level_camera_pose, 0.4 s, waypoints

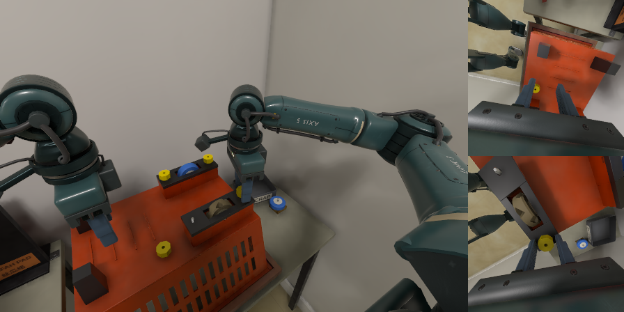R 21 345 358, -1 100 -1, -28 1 96, 37. L -215 294 218, 0 100 0, -58 0 82, 42. Base. Camera 662, 0 57 82, 100 0 0
R505586339499600499472501596037 L446574305500600500442500582042 B500500500

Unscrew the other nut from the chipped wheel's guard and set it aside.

R505586339499600499472501596024
